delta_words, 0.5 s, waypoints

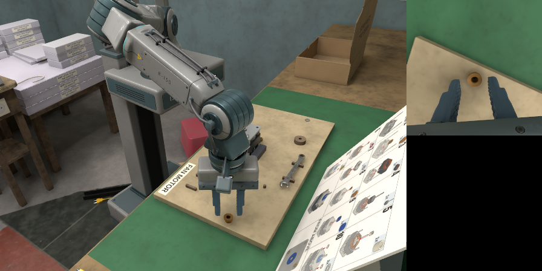R 26 488 461, 0 100 0, -100 0 4, 33. Camera 545, -3 55 83, 100 5 0

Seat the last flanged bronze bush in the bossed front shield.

R left 1 down 17
